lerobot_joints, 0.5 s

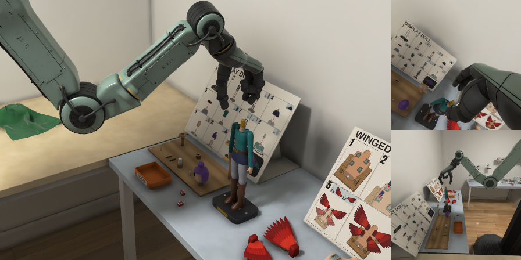R joints 17 23 108 14 -96 -18, 655 -109 1083, 0 1 -100, 99 11 0, 58, tips 19 18 148, 31 94 150, 8 95 150, -13 48 80. Torso joints 762. Camera 33 -1038 1590, 42 77 -47, 89 -46 2
{"j1.pos": 17.5, "j2.pos": 23.0, "j3.pos": 108.2, "j4.pos": 14.5, "j5.pos": -96.3, "j6.pos": -17.6, "grip.pos": 50, "thumb_x.pos": 19.2, "thumb_y.pos": 17.6, "thumb_z.pos": 148.1, "index_x.pos": 30.7, "index_y.pos": 94.5, "index_z.pos": 149.7, "middle_x.pos": 8.0, "middle_y.pos": 94.6, "middle_z.pos": 149.9, "ring_x.pos": -13.3, "ring_y.pos": 48.3, "ring_z.pos": 79.6, "t1.pos": 761.6}

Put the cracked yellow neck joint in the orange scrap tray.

{"j1.pos": 19.4, "j2.pos": 23.4, "j3.pos": 104.7, "j4.pos": 15.2, "j5.pos": -93.9, "j6.pos": -20.0, "grip.pos": 50, "thumb_x.pos": 19.3, "thumb_y.pos": 18.3, "thumb_z.pos": 148.1, "index_x.pos": 30.7, "index_y.pos": 94.6, "index_z.pos": 149.7, "middle_x.pos": 8.0, "middle_y.pos": 95.1, "middle_z.pos": 149.3, "ring_x.pos": -13.8, "ring_y.pos": 48.1, "ring_z.pos": 79.8, "t1.pos": 761.6}
